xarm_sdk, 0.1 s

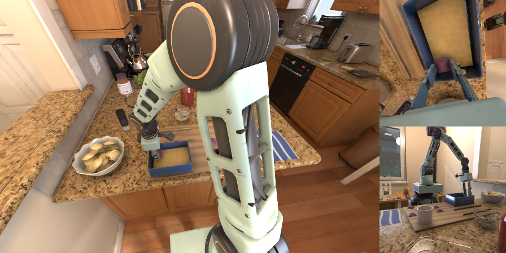R 439 209 993, 23 0 -97, -97 1 -23, 42. Base. Camera 2 122 1552, 72 -12 -68, -16 -99 0
arm.set_servo_cartesian([439.2, 209.3, 993.3, -166.6, 0.0, -90.7])
arm.set_gripper_position(258)
base.move(0.0, 0.0, 0.0)

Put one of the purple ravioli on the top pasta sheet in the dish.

arm.set_servo_cartesian([439.2, 209.5, 993.3, -166.5, 0.0, -90.8])
arm.set_gripper_position(284)
base.move(0.0, -0.1, 0.0)
